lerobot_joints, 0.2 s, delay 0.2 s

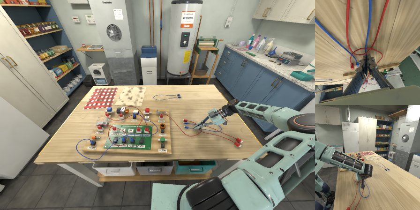R joints 65 70 52 85 -16 68 -115, 481 -122 25, -8 67 -74, -99 -12 0, 1. Torso joints 412. Base. Camera 3 140 674, 73 5 -68, 6 -100 0
{"j1.pos": 65.2, "j2.pos": 70.3, "j3.pos": 52.3, "j4.pos": 84.7, "j5.pos": -15.7, "j6.pos": 67.9, "j7.pos": -115.2, "grip.pos": 1, "t1.pos": 412.1, "forward.pos": 0.0, "left.pos": 0.0, "turn_left.pos": 0.0}

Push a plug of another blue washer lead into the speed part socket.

{"j1.pos": 65.0, "j2.pos": 70.4, "j3.pos": 52.3, "j4.pos": 84.4, "j5.pos": -15.9, "j6.pos": 68.4, "j7.pos": -115.5, "grip.pos": 10, "t1.pos": 412.1, "forward.pos": 0.0, "left.pos": 0.1, "turn_left.pos": 0.0}
